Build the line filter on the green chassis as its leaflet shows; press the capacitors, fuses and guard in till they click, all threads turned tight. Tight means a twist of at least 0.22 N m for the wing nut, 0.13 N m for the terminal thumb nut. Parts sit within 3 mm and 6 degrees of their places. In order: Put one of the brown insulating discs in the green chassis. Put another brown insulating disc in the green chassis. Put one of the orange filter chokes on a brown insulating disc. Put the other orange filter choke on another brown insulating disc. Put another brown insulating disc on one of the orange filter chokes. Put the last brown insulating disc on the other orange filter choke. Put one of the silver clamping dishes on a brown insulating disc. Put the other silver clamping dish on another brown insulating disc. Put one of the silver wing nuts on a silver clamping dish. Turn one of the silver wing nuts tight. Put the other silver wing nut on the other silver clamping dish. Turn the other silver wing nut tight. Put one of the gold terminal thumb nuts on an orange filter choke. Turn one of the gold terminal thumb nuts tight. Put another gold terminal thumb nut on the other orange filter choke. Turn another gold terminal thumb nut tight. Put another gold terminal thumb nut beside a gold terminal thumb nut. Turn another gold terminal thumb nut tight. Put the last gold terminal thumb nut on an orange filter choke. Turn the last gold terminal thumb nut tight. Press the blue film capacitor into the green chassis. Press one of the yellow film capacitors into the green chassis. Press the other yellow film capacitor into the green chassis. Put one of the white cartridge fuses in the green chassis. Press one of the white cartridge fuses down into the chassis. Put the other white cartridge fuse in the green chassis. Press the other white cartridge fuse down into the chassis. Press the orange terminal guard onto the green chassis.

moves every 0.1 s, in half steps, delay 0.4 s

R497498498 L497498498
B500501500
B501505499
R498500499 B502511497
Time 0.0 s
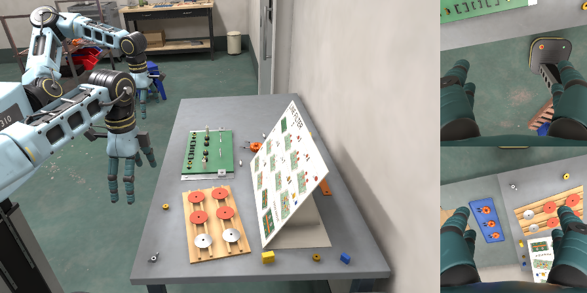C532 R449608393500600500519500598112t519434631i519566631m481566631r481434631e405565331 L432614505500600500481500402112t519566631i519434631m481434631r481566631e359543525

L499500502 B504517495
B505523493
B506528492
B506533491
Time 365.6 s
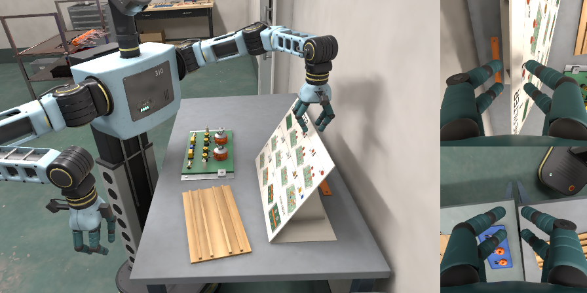C532 R425642377500600500512500599019t519482631i519517631m481518631r481482631e351585397 L566614455500600500400500501030t519523631i519477631m481477631r481523631e533565525

hold
Lt500494500i500505500m500505500r500495500
Lt500494500i500505500m500505500r500495500
Lt500494500i500505500m500505500r500495500
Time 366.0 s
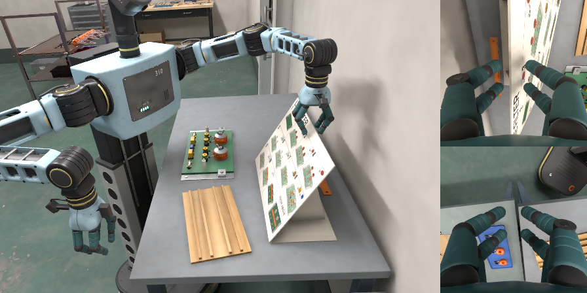C532 R425642377500600500512500599019t519482631i519517631m481518631r481482631e351585397 L566615455500600500400500501028t519522631i519478631m481478631r481522631e533565525

Lt500494500i500505500m500505500r500495500
Lt500494500i500505500m500505500r500495500
Lt500500499i500505500m500505500r500495500
Li500505500m500505500r500495500
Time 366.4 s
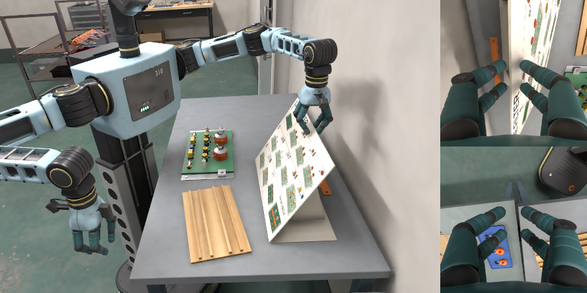C532 R425642377500600500512500599019t519482631i519517631m481518631r481482631e351585397 L566615455500600500400500501013t519513631i519484631m481484631r481516631e533565525

Li500505500m500505500r500495500
Lt500501500i500506500m500505500r500499500
Lt500499500i500503499m500503499r500497499
Lt500497499i500505497m500505497r500494497
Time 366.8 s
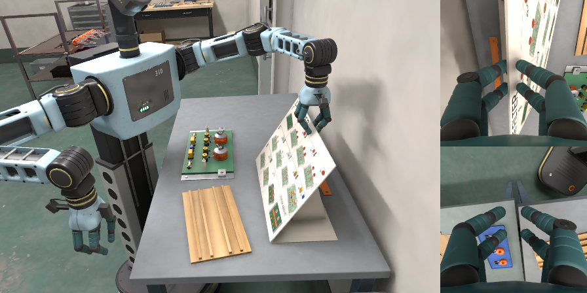C532 R425642377500600500512500599019t519482631i519517631m481518631r481482631e351585397 L566615455500600500400500501006t519511631i519490631m481490631r481510631e533565525

hold
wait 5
L498496503
hold
hold
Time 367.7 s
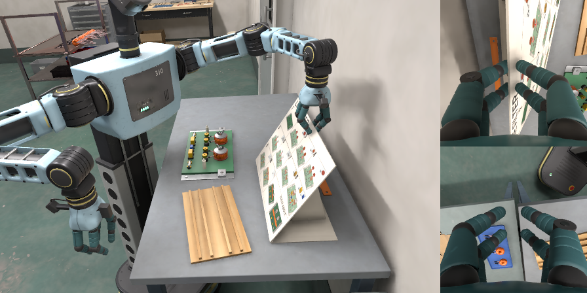C532 R425642377500600500512500599019t519482631i519517631m481518631r481482631e351585397 L566615455500600500400500501002t519510630i519492631m481492631r481510631e533565525

L497498498500498500500
L493498489500496500500
L483498474500492500500
L474498461500490500500
L470498452499488497500
L468498451499488497500i500503499r500496499
L474498461498490499500
L480498474500492500500
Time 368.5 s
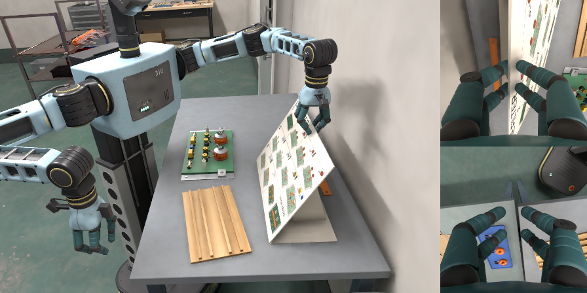C532 R426642377500600500512500599019t519482631i519517631m481518631r481482631e351585397 L565615453499600500400499498002t519511630i519492631m481491631r481509631e532565521

L491498488
hold
hold
L498498503
